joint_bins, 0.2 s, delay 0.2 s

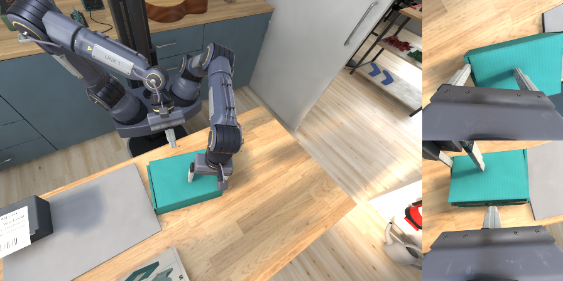R joints -26 14 14 112 -50 54 74, 437 -70 135, 50 -4 -86, -16 -99 -4, 0. L joints -24 57 2 45 -12 84 -1, 594 -17 97, -1 -14 -99, -47 -87 13, 100. Torso joints 388. Base. Camera 799 -190 714, -45 35 -82, 50 86 10

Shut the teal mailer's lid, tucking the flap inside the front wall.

133 136 124 127 124 117 127 0 127 129 127 128 126 128 128 232 128 128 128 128
